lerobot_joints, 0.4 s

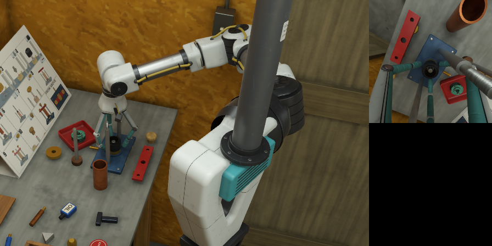R joints 71 47 -94 102 73 -75 29, 560 -236 870, 0 0 -100, 88 47 0, 55, tips 0 -34 199, 29 17 199, -30 17 200. Torso joints 467. Base. Camera -365 636 2078, 45 -60 -66, -76 -65 8
{"j1.pos": 71.3, "j2.pos": 47.5, "j3.pos": -94.1, "j4.pos": 101.7, "j5.pos": 73.2, "j6.pos": -75.5, "j7.pos": 28.5, "grip.pos": 32, "thumb_x.pos": 0.0, "thumb_y.pos": -34.2, "thumb_z.pos": 198.9, "index_x.pos": 29.2, "index_y.pos": 16.8, "index_z.pos": 199.1, "middle_x.pos": -29.7, "middle_y.pos": 16.8, "middle_z.pos": 199.5, "t1.pos": 467.1, "forward.pos": 0.0, "left.pos": 0.0, "turn_left.pos": 0.0}

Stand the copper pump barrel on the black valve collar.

{"j1.pos": 73.0, "j2.pos": 48.4, "j3.pos": -93.1, "j4.pos": 103.5, "j5.pos": 74.6, "j6.pos": -77.6, "j7.pos": 28.9, "grip.pos": 32, "thumb_x.pos": 0.0, "thumb_y.pos": -33.6, "thumb_z.pos": 198.9, "index_x.pos": 29.0, "index_y.pos": 16.5, "index_z.pos": 199.1, "middle_x.pos": -29.8, "middle_y.pos": 17.0, "middle_z.pos": 199.5, "t1.pos": 467.1, "forward.pos": 0.0, "left.pos": 0.1, "turn_left.pos": 0.0}
